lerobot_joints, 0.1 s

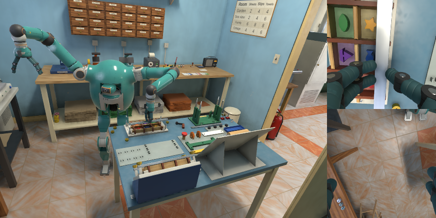R joints 29 144 -8 78 -38 100 85, 373 -481 407, 0 0 -100, 0 100 0, 126, tips 0 -75 146, 12 74 147, -12 74 147. L joints 113 82 -93 108 -78 77 60, 483 286 110, 0 -1 -100, 98 22 0, 12, tips 0 14 144, 12 -15 146, -12 -15 146. Torso joints 420. Base. Camera 1649 128 805, -87 19 -45, 17 98 9
{"right_j1.pos": 28.7, "right_j2.pos": 144.0, "right_j3.pos": -7.8, "right_j4.pos": 78.5, "right_j5.pos": -38.2, "right_j6.pos": 100.3, "right_j7.pos": 85.0, "right_grip.pos": 100, "right_thumb_x.pos": 0.0, "right_thumb_y.pos": -74.9, "right_thumb_z.pos": 145.6, "right_index_x.pos": 11.5, "right_index_y.pos": 73.6, "right_index_z.pos": 146.7, "right_middle_x.pos": -11.5, "right_middle_y.pos": 73.6, "right_middle_z.pos": 146.7, "left_j1.pos": 113.1, "left_j2.pos": 82.2, "left_j3.pos": -92.9, "left_j4.pos": 107.7, "left_j5.pos": -78.1, "left_j6.pos": 76.8, "left_j7.pos": 59.9, "left_grip.pos": 9, "left_thumb_x.pos": 0.0, "left_thumb_y.pos": 14.0, "left_thumb_z.pos": 144.0, "left_index_x.pos": 11.5, "left_index_y.pos": -14.7, "left_index_z.pos": 145.5, "left_middle_x.pos": -11.5, "left_middle_y.pos": -14.7, "left_middle_z.pos": 145.7, "t1.pos": 420.4, "forward.pos": 0.0, "left.pos": 0.0, "turn_left.pos": 0.0}

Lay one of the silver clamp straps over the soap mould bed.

{"right_j1.pos": 28.8, "right_j2.pos": 144.0, "right_j3.pos": -7.8, "right_j4.pos": 78.5, "right_j5.pos": -38.2, "right_j6.pos": 100.4, "right_j7.pos": 85.0, "right_grip.pos": 100, "right_thumb_x.pos": 0.0, "right_thumb_y.pos": -74.9, "right_thumb_z.pos": 145.6, "right_index_x.pos": 11.5, "right_index_y.pos": 73.6, "right_index_z.pos": 146.8, "right_middle_x.pos": -11.5, "right_middle_y.pos": 73.6, "right_middle_z.pos": 146.8, "left_j1.pos": 111.5, "left_j2.pos": 81.5, "left_j3.pos": -93.3, "left_j4.pos": 107.6, "left_j5.pos": -79.4, "left_j6.pos": 75.2, "left_j7.pos": 60.3, "left_grip.pos": 0, "left_thumb_x.pos": 0.0, "left_thumb_y.pos": -11.0, "left_thumb_z.pos": 131.0, "left_index_x.pos": 11.5, "left_index_y.pos": 7.2, "left_index_z.pos": 135.3, "left_middle_x.pos": -11.5, "left_middle_y.pos": 8.3, "left_middle_z.pos": 135.7, "t1.pos": 420.4, "forward.pos": 0.0, "left.pos": -0.1, "turn_left.pos": 0.0}
